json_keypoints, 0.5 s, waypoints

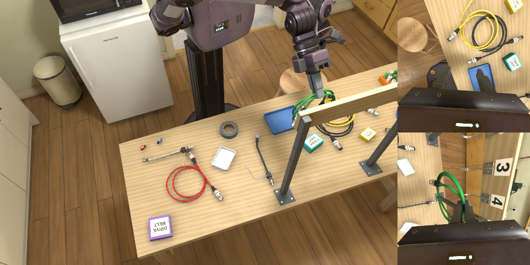R 622 6 408, 66 -7 -75, 74 -8 67, 6. L 404 231 192, 8 12 -99, 83 -56 0, 58. Base. Camera 1007 -521 1091, -54 20 -82, 47 88 -10
{"right": {"points": [542.3, 14.1, 497.5, 612.2, 6.9, 399.4, 631.2, 5.0, 416.4]}, "left": {"points": [394.6, 217.2, 311.3, 436.3, 209.4, 192.4, 371.1, 253.1, 192.5]}, "base": [0.0, 0.0, 0.000]}

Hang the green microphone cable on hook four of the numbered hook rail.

{"right": {"points": [582.2, 0.5, 495.6, 654.4, -6.9, 399.5, 669.7, -8.5, 413.4]}, "left": {"points": [394.4, 217.3, 311.4, 436.2, 209.5, 192.5, 371.0, 253.2, 192.6]}, "base": [0.0, -0.1, 0.000]}
